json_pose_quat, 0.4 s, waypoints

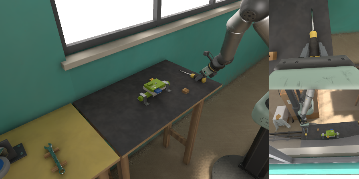R 45 -454 877, 1 -57 -82, -100 -2 0, 32. Camera 975 65 1513, -51 -64 -58, -77 64 -3
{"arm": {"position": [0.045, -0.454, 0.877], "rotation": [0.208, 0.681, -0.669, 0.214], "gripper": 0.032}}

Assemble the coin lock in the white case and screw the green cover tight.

{"arm": {"gripper": 0.045}}
